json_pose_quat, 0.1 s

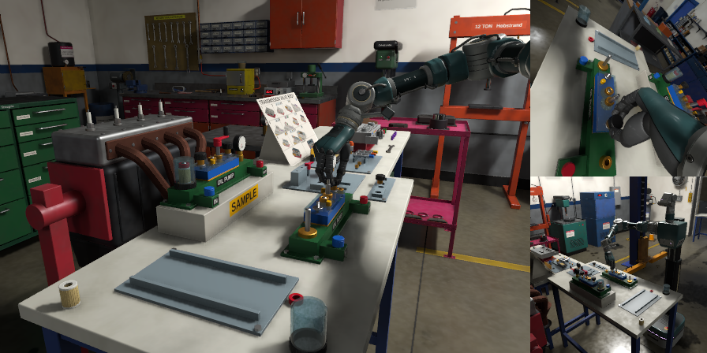R 505 -271 105, 0 0 -100, 46 89 0, 20, tips 14 27 124, 24 62 125, 6 62 125, -10 43 56, -22 42 51. Base. Camera 268 651 392, 41 -87 -28, -91 -42 -1
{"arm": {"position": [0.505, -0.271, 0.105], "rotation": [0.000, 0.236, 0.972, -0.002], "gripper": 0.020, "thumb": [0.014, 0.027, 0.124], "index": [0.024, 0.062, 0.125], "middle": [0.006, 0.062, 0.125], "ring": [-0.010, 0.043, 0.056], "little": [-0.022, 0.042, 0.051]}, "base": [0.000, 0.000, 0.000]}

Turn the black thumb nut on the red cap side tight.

{"arm": {"position": [0.505, -0.270, 0.105], "rotation": [0.001, 0.234, 0.972, -0.002], "gripper": 0.005, "thumb": [0.017, 0.052, 0.116], "index": [0.022, 0.049, 0.121], "middle": [0.006, 0.052, 0.121], "ring": [-0.010, 0.042, 0.056]}}
